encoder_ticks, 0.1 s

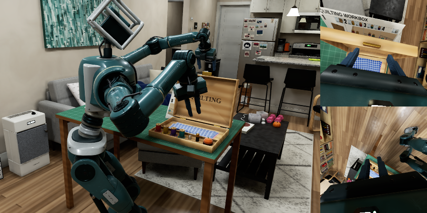R joints 131 94 -98 132 -75 98 -47, 321 -342 300, 30 13 -94, -95 5 -30, 22. L joints 116 21 -98 61 -96 99 79, 615 213 378, 32 32 -89, 69 -72 -1, 80. Torso joints 365. Base. Camera -38 -1190 594, 25 92 -29, 97 -25 3
3537,3112,938,3547,1200,3158,1518,22,3373,2290,929,2747,955,3180,2947,80,365,0,0,2048

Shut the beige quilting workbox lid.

3537,3112,938,3546,1200,3158,1518,22,3384,2299,927,2745,946,3180,2939,80,365,0,0,2048
